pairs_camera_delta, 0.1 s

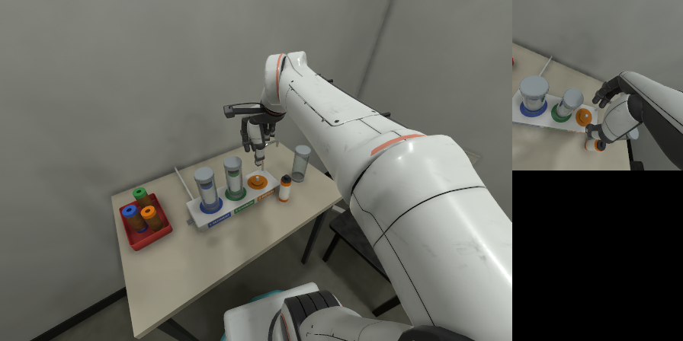R -6 -56 620, -1 75 66, -31 -63 71, 55, tips 21 28 177, 34 105 178, 8 105 178, -14 57 94, -30 55 85. Camera 609, 0 -75 -67

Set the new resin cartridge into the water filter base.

position x=+52 y=+6 z=+14 rotation rx=+0.1 ry=+0.6 rz=-0.4 grip=-1 thumb thumb_x=+0 thumb_y=+0 thumb_z=+0 index index_x=+0 index_y=+0 index_z=+0 middle middle_x=+0 middle_y=+1 middle_z=+0 ring ring_x=+0 ring_y=+0 ring_z=+0 little little_x=+0 little_y=+0 little_z=+0
